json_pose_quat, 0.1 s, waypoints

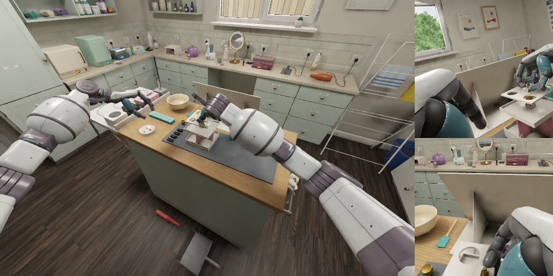R 805 30 172, 28 49 -83, 88 -48 2, 9, tips 25 36 133, 26 75 136, 9 56 78. L 800 314 212, -4 -56 -83, -60 67 -43, 23, tips 22 -28 154, 22 -88 155, 9 -54 92. Base. Head 0 43. Camera 132 0 648, 73 0 -68, 0 -100 0
{"right": {"position": [0.805, 0.030, 0.172], "rotation": [0.144, -0.821, -0.489, -0.258], "gripper": 0.009, "thumb": [0.025, 0.036, 0.133], "index": [0.026, 0.075, 0.136], "middle": [0.009, 0.056, 0.078]}, "left": {"position": [0.800, 0.314, 0.212], "rotation": [0.113, 0.298, -0.908, 0.272], "gripper": 0.023, "thumb": [0.022, -0.028, 0.154], "index": [0.022, -0.088, 0.155], "middle": [0.009, -0.054, 0.092]}, "base": [0.000, 0.000, 0.000], "head": [0.003, 0.750]}

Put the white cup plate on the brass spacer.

{"right": {"position": [0.805, 0.031, 0.172], "rotation": [0.155, -0.798, -0.524, -0.252], "gripper": 0.000, "thumb": [0.026, 0.043, 0.131], "index": [0.028, 0.068, 0.132], "middle": [0.009, 0.056, 0.079]}, "left": {"rotation": [0.113, 0.299, -0.907, 0.275], "index": [0.022, -0.088, 0.154], "middle": [0.009, -0.054, 0.093]}}
